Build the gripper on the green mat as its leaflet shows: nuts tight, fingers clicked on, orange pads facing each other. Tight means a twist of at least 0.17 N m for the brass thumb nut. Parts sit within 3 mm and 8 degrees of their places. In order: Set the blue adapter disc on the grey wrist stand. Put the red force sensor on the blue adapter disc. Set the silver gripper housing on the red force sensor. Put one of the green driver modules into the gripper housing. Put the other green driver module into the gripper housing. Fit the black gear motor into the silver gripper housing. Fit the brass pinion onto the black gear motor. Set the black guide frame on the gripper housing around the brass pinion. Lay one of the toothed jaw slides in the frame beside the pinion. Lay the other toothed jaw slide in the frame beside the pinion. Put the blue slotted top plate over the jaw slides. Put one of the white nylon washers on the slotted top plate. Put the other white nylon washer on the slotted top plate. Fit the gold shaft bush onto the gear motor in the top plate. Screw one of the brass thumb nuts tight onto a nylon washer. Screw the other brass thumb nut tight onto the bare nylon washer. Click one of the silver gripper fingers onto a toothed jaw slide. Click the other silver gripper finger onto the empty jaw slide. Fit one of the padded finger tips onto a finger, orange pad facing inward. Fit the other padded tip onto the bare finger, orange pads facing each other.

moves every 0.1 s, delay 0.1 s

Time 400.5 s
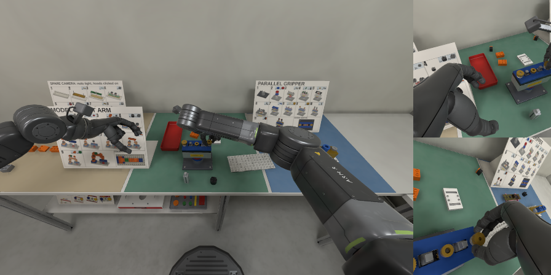C545 R503620363500600500568499573019t514527625i525561626m506562626r490543556l478542551e559575314 L437597339553585499499499400071t515496624i524410625m507410625r490460566l479461560e366564251 E500545

R502499498499447501500t500497500i500502500m500502500 L534541518500499479500
R501499499499445501500t500506499i499496499m500498499r500497510l501497509 L533541519500499479500
R501499499500445501500t500508499i499496499m500498499 L532540518501499480500
R501498499501448501500m500499499 L530538517501499481500
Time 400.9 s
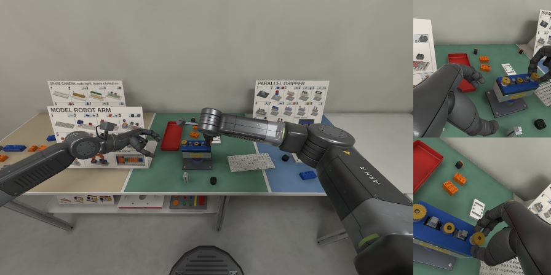C545 R503620363500600499505501600020t515527625i525562626m506562626r490541561l479540555e575572313 L450613347575566499500499400071t515496624i524410625m507410625r490460566l479461560e370576257 E500545

R501498499501468501500t500504499i499495499m500498499 L527534517500500483500
R501498499500494501500t501509498i498492498m500495499r500501499l500500499 L525528519500500484500
R501499499500522500500t501514496i498489497m500493498r500500497l500500497 L522519521500499486500
R501499499500542500500t501515495i498490496m500493497l501500497e470502509 L519513523500499487500
